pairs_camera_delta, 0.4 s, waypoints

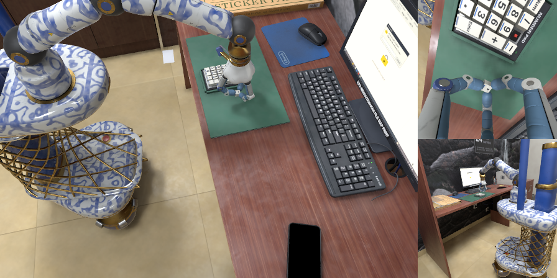R 91 -142 1113, 4 53 85, 99 -13 3, 16, tips 0 -16 132, 14 8 133, -14 8 133. Base. Camera 1672, -4 -52 -85

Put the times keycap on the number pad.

position x=-11 y=-70 z=+35 rotation rx=+0.0 ry=-2.2 rz=-3.4 grip=-15 thumb thumb_x=+0 thumb_y=+3 thumb_z=-2 index index_x=-6 index_y=-3 index_z=-4 middle middle_x=+5 middle_y=-2 middle_z=-3 | base forward=+0 left=+0 turn_left=+0.0
